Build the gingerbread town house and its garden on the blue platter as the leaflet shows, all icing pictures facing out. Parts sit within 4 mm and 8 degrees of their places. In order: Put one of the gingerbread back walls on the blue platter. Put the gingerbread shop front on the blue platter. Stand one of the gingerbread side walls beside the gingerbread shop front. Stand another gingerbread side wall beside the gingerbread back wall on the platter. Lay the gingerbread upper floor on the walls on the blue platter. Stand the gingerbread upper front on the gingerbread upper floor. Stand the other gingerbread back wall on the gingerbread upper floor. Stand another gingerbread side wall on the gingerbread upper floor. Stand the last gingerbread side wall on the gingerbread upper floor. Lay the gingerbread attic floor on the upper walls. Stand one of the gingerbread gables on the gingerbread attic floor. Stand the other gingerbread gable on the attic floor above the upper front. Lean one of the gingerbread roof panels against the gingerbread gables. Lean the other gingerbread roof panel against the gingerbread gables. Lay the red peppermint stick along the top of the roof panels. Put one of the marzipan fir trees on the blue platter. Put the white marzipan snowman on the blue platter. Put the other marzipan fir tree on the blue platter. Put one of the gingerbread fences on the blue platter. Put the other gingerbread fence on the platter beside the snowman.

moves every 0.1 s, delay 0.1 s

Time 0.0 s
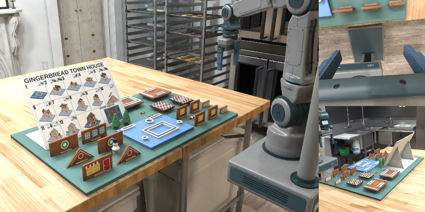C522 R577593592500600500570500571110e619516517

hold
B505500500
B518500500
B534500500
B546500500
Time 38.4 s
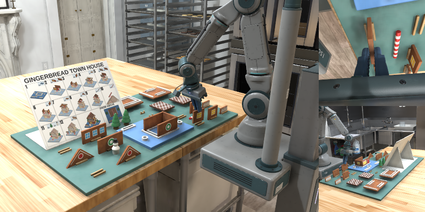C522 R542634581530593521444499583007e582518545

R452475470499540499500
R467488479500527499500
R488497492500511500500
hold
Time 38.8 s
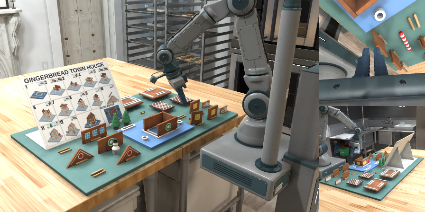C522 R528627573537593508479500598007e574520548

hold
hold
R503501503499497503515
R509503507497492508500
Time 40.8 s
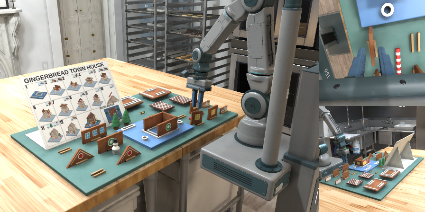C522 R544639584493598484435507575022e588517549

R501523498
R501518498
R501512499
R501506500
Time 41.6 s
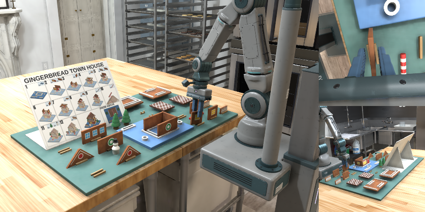C522 R545648583493598484435507575008e583519554

hold
R500500500
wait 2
R500494500
R499485499500501500500
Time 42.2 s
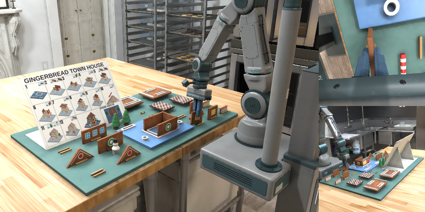C522 R544647583493598484435508575007e584519553

R493472496500506500500
R484462491501513499500
R471460483502523498500
R460465477503532497500
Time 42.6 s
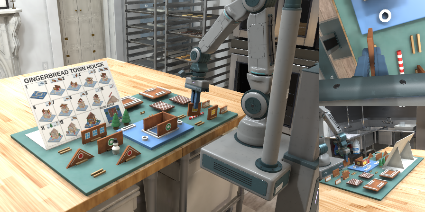C522 R538632579491599488451507587007e592516543

R454475473503537497500
R453485472502539497500
R452489471502540496500
R452490471501541496500
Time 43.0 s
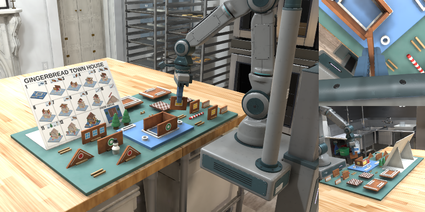C522 R518624567493600497505503600007e589517542

R453493470501541496500
R454497470500540496500
R460505474499534496500
R470514481499526497500
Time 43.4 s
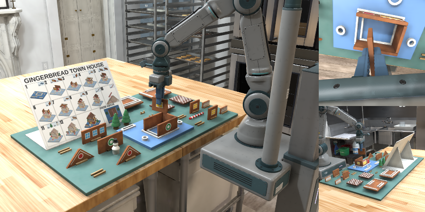C522 R498623555499600500558500582007e574520545

R483516489499516499500
R493513495
R499507499500502500500
R500503501
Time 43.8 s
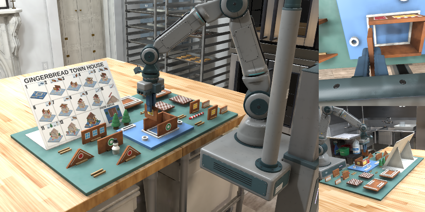C522 R494629552500600500569500572007e567522546

hold
R500500500
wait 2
R500501500
R501503500500499501500
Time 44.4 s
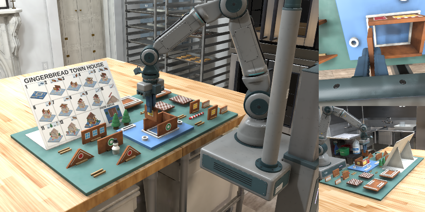C522 R494629552500600500569500572007e567522546

R501505500
R501505500
R500506500
R500508500
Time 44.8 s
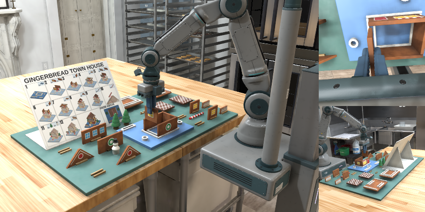C522 R494631552500600500569500573007e566522546

R500511500
R500516500
R500520500
R500521500
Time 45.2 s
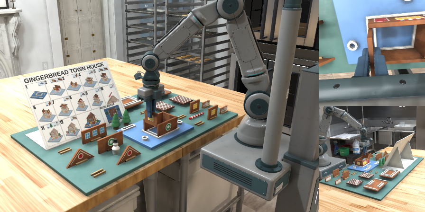C522 R494637552500600500569500573007e562524547

R500518500
R500513500
R500509500
R500508500
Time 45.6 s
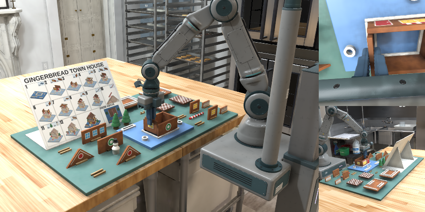C522 R494644552500600500569500573007e559526548

R501508500
hold
hold
hold
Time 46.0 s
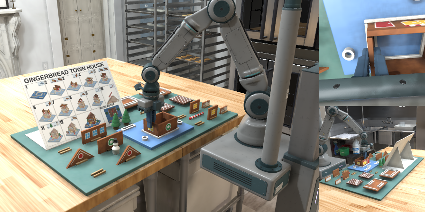C522 R494646552500600500569500573008e557526549

R500501500500500500510
hold
R500500501
hold
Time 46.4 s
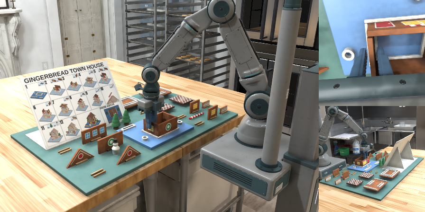C522 R494647552500600500569500573018e557527549

hold
hold
R500493500
R500485500
R499475502500499500500
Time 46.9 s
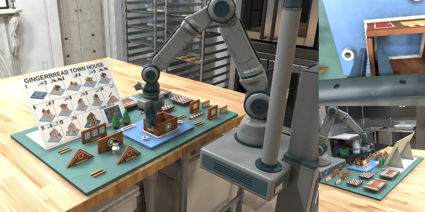C522 R494644552500600500569500573018e559526548

R498468506500497500500
R493471517500491500500
R488481530500485500500
R481495544500478499500
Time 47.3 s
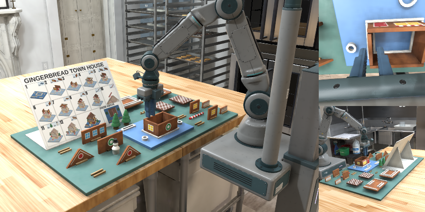C522 R491632559499600500559500581018e563524550

R477503554500472499540
R476507559500470500540
R476507560500469501540
R476507560500469501540
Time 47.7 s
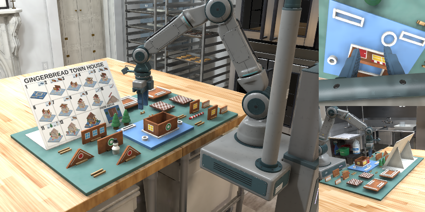C522 R482634580500600500525500597066e554531564

R475507560501469500540
R475507560501469500515
R476507559501469500500
R476507559500469501500
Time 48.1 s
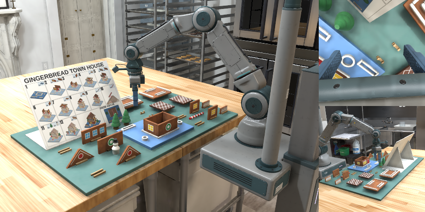C522 R471636606500600500479500598110e546545580

R475507559500470501500
R477507556501472501500
R479507549501475501500
R485508535501481500500
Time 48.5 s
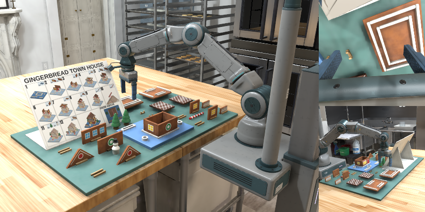C522 R461639630500600500440500580110e537565593

R490510522501488500500
R495509510501494501500
R498508503
R500505500500500500500
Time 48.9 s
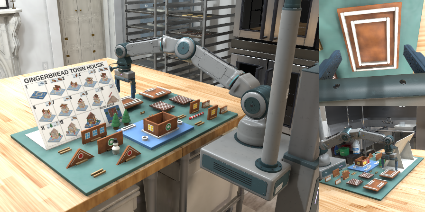C522 R457644639500600500428500569110e534574596

hold
hold
R500500500
hold
hold
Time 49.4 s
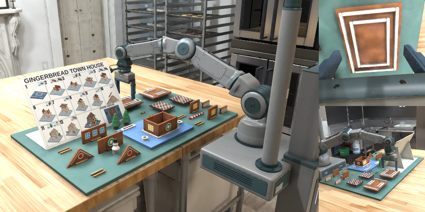C522 R457644639500600500428500569110e533575596

hold
R500506499
R500512499
R500515500
R500513500
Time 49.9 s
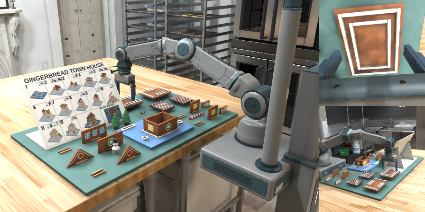C522 R457648639500600500428500569110e533576596

R500511500
R500508500
R500505500
hold
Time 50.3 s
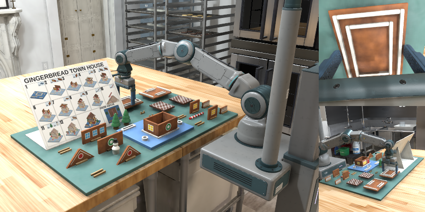C522 R457652639500600500428500569110e533577597

hold
R500500500500500500491
hold
hold
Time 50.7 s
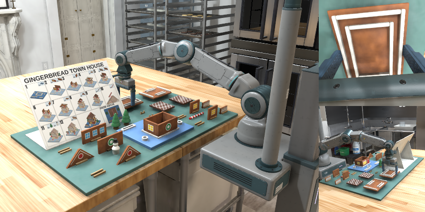C522 R457652639500600500428500569103e533577597

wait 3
R501494500
R503486498
R510471492
R518458483
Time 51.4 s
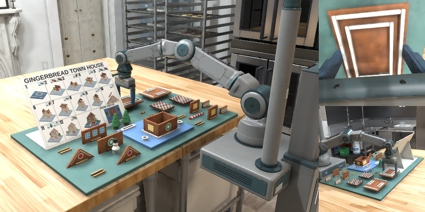C522 R458649638500600500428500569103e535572596

R529450472
R537451462
R541460455
R540471451
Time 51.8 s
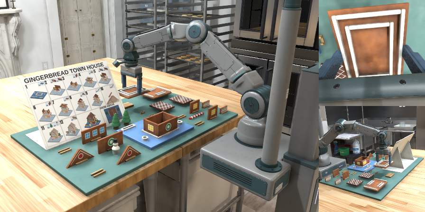C522 R471629625499600500428499569103e551546587

R538483449
R536490448
R533493446
R530494444
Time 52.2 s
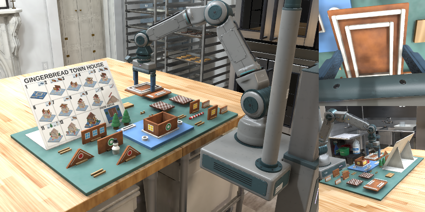C522 R487622603500600500428499569103e566529572

R527496442
R524500441
R520509442
R517517446
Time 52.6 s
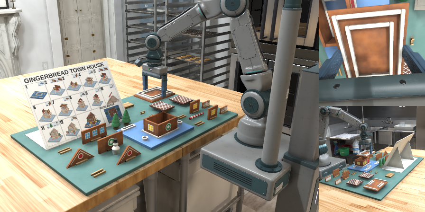C522 R499622578500600500428499569103e575521557

R512523458
R507524471
R503519485
R501511495
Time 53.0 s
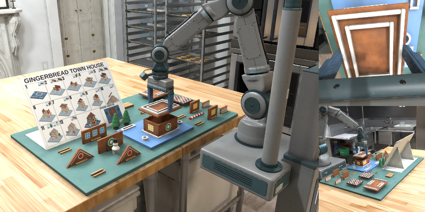C522 R503632562500600500428500569103e574521555

R501505499
R500502500
R500500500
hold
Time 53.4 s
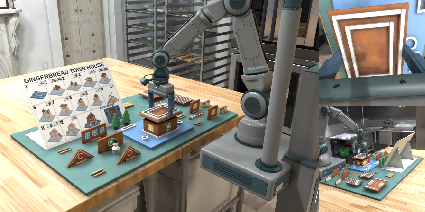C522 R503634562500600500428500569103e573522555

hold
hold
R500502500
R500505500
R500506500
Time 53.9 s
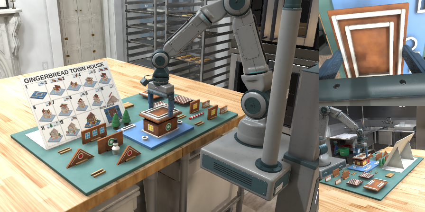C522 R503636562500600500428500569103e572522556

R500506500
R501506500
R501506500
hold
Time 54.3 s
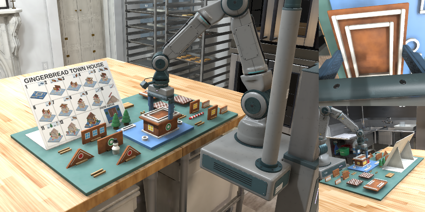C522 R504638562500600500428500569103e571523557

hold
hold
R500500500500499501507
hold
R500501500500500500500
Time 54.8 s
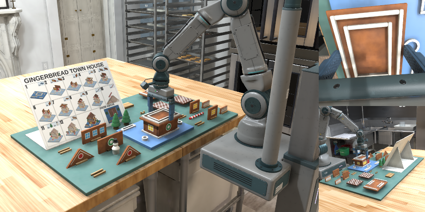C522 R504638562499600500427499569110e571522557

R500501501
hold
hold
R500495500
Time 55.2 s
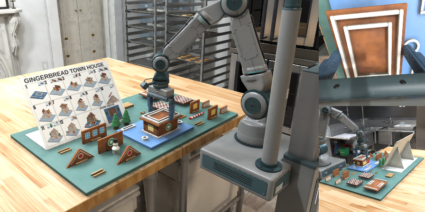C522 R503638562500600500428500569110e571523557

R499489500
R493486499
R485487497
R470491495
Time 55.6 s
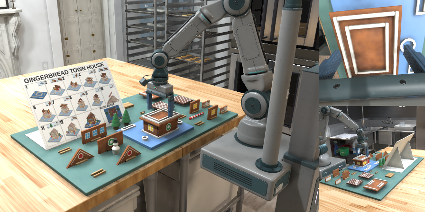C522 R500633561499600500428499569110e571522556

R458495492500500500460
R448497490500500500460
R442497489500500500460
R440497489500500500460
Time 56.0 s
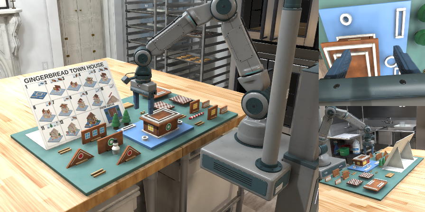C522 R476631557500600500428500569051e556529560

R440497489500500500460
R440497489500500500487
R440498489
R445503489
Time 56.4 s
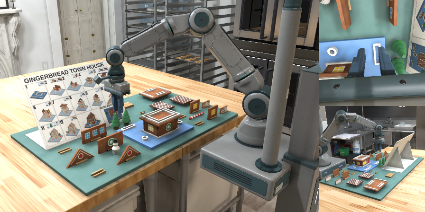C522 R453630552501600500428501569022e536544561

R453509491
R467516494
R480520497
R491516498
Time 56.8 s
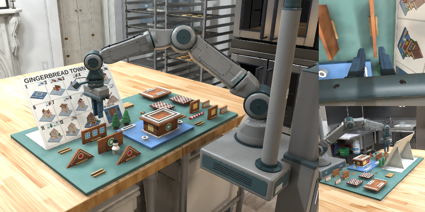C522 R438636549501600500428501569022e523558558

R497510499
R500505500
hold
R500501501
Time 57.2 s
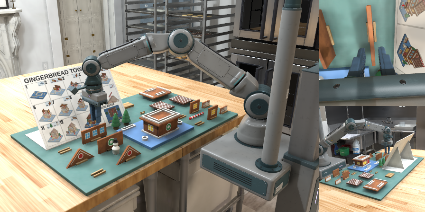C522 R437639549500600500428500569022e522559558

hold
hold
hold
R501502500
R501506500
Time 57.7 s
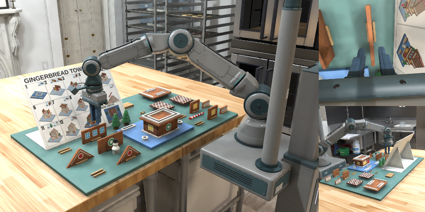C522 R437639549500600500428500569022e522559558

R501510500
R500513500
R500516500
R500517500
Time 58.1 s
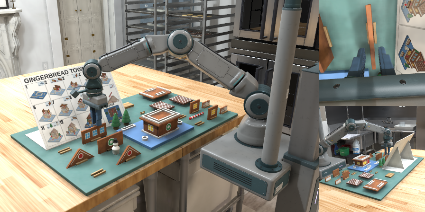C522 R437645549500600500428500569022e521561558

R500515500
R500511500
R500505500
R500501500
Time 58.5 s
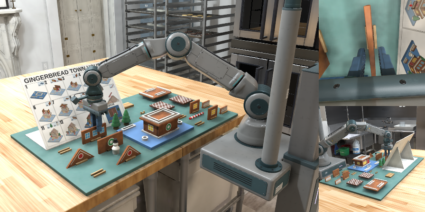C522 R437650549500600500428500569022e520563559

R500500500500500501486
hold
hold
hold
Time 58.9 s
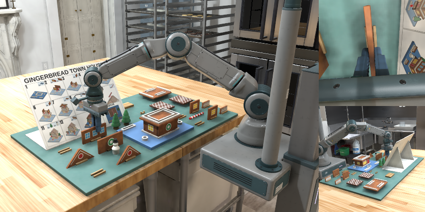C522 R437650549499600500428500569008e520562559

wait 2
R500493500
R501485500500501500500
R504475501500506500500
R508469503500513500500
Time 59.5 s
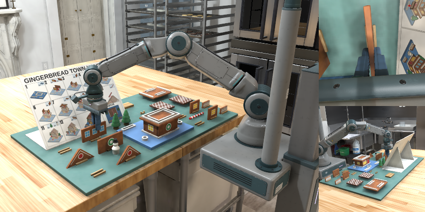C522 R438644549499600500430500572008e522559558

R515472505500524500500
R521479506500533500500
R525485507499539499500
R527487508499542499500
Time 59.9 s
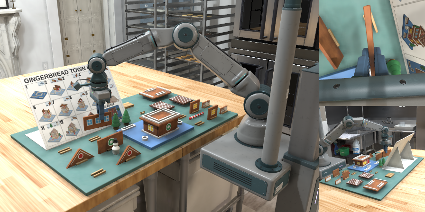C522 R444635551499600500461500592008e530549557

R528489509500544500500
R528489508500544500500
R528488508500544500500
R528489509500544499500
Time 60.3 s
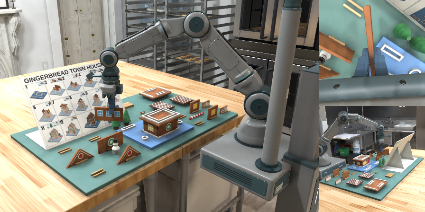C522 R456630555499600500525500597008e540538553

R528489508500544499500
R528489508500544500500
R528488508500544500500
R527488508500544500500
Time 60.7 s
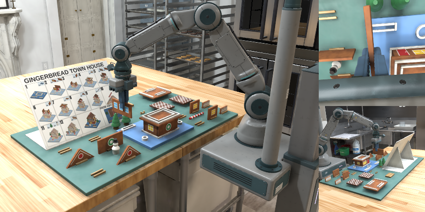C522 R468626559499600500580500561008e550530548

R527489509500544500500
R528489509499544500500
R528488508499544499500
R528489508500544499500
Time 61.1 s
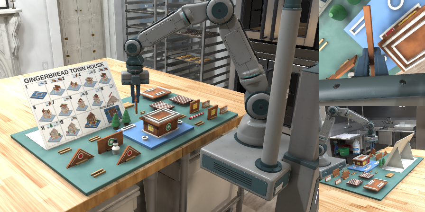C522 R480621562499600500600501499008e560525545

R526493508500542499500
R525498507500539500500
R520508506500531500500
R513515504500521500500
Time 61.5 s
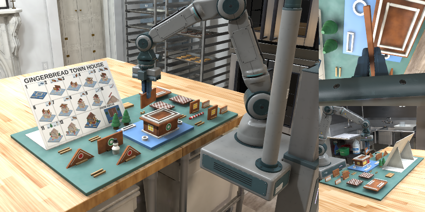C522 R491619565500600500582500442008e568522543

R506515502500511499500
R502511501
R501506500500501500500
hold
